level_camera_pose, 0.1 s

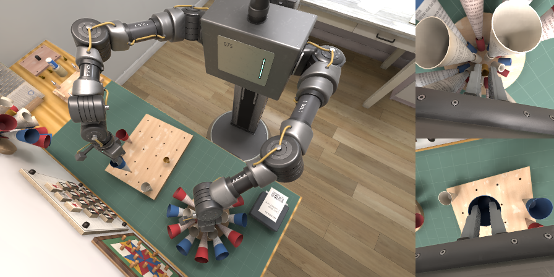R -412 718 226, -9 97 -23, -87 4 49, 18. L -64 843 27, -10 99 0, -3 0 100, 14. Base. Camera 925, -6 91 40, 100 7 0
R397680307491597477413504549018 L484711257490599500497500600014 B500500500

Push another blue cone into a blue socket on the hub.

R407677310495595468427518566020 L484711257490599500497500600009
